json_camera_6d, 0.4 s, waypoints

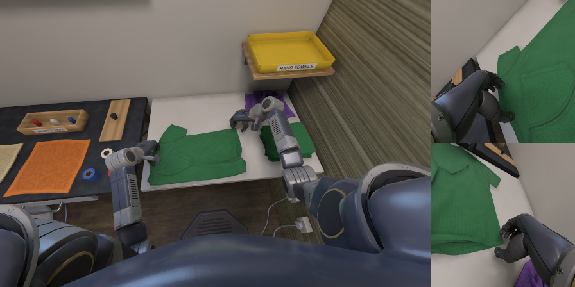R 119 -79 817, 0 50 87, -88 -40 23, 30, tips 15 24 124, 21 69 125, 4 69 126, -13 70 121, -28 72 110. L -290 61 746, 0 50 87, -5 87 -50, 68, tips 15 -5 125, 21 -88 126, 4 -88 125, -13 -89 122, -28 -90 109. Base. Head -6 60. Camera 1536, 0 -50 -87
{"right": {"position": [0.119, -0.079, 0.817], "rotation": [-0.466, 0.766, -0.443, -0.885, -0.404, 0.233], "gripper": 0.030, "thumb": [0.015, 0.024, 0.124], "index": [0.021, 0.069, 0.125], "middle": [0.004, 0.069, 0.126], "ring": [-0.013, 0.070, 0.121], "little": [-0.028, 0.072, 0.110]}, "left": {"position": [-0.290, 0.061, 0.746], "rotation": [0.998, 0.050, -0.023, -0.055, 0.866, -0.497], "gripper": 0.068, "thumb": [0.015, -0.005, 0.125], "index": [0.021, -0.088, 0.126], "middle": [0.004, -0.088, 0.125], "ring": [-0.013, -0.089, 0.122], "little": [-0.028, -0.090, 0.109]}, "base": [0.000, 0.000, 0.000], "head": [-0.106, 1.048]}

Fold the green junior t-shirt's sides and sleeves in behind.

{"right": {"position": [0.109, -0.086, 0.824], "rotation": [-0.816, 0.500, -0.289, -0.578, -0.707, 0.407], "gripper": 0.028, "thumb": [0.015, 0.025, 0.125], "index": [0.021, 0.069, 0.126], "middle": [0.004, 0.068, 0.125], "ring": [-0.013, 0.069, 0.121], "little": [-0.027, 0.072, 0.110]}, "left": {"position": [-0.267, -0.044, 0.784], "rotation": [0.999, -0.038, 0.025, 0.046, 0.867, -0.496], "gripper": 0.068, "thumb": [0.015, -0.005, 0.125], "index": [0.021, -0.088, 0.126], "middle": [0.004, -0.089, 0.126], "ring": [-0.013, -0.089, 0.122], "little": [-0.028, -0.090, 0.109]}, "base": [0.000, 0.000, 0.000], "head": [-0.106, 1.048]}
